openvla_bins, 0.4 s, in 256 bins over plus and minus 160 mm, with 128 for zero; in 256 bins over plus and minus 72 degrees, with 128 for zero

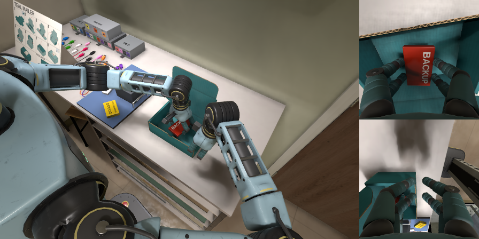R 68 101 675, -18 52 84, -57 64 -52, 12, tips 19 -14 131, 19 14 131, -19 14 131, -19 -14 131. L 5 22 817, 1 56 83, -72 -57 40, 50, tips 19 32 131, 19 -34 131, -19 -34 131, -19 33 131. Base. Camera 1591, 3 -61 -80

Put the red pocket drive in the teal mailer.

128 128 128 128 128 128 27 128 128 128 128 128 128 128 128 128 128 128 128 128 137 140 128 128 128 83 128 136 130 128 116 131 128 116 131 128 140 131 128 128 128
